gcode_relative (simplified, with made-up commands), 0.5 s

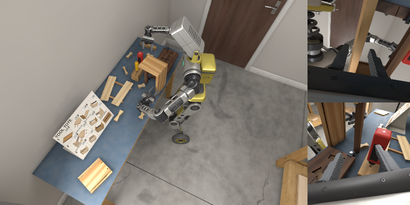R 407 -302 207, -3 96 -27, 94 12 31, 70. L 313 76 113, -50 -87 4, 87 -50 -1, 42. Base. Camera 306 1043 1473, 1 -52 -85, -100 -6 3

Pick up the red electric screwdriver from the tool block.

T1 G91 G1 X43.3 Y23.4 Z40.4 A-23.4 B11.5 C-1.8 S69.5
T2 G91 G1 X1.8 Y3.1 Z0.0
